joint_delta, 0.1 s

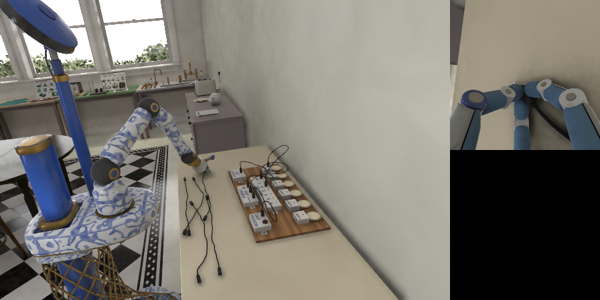R joints -49 50 -12 111 143 35 25, 481 430 12, 37 65 -66, -31 -58 -75, 7, tips 0 -11 146, 11 2 145, -12 2 144. Torso joints 567. Base. Camera 417 -1109 750, 11 92 -38, 98 -15 -9

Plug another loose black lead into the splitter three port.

R500500501498498495502493t500509496i487497493m513497494 B500500500
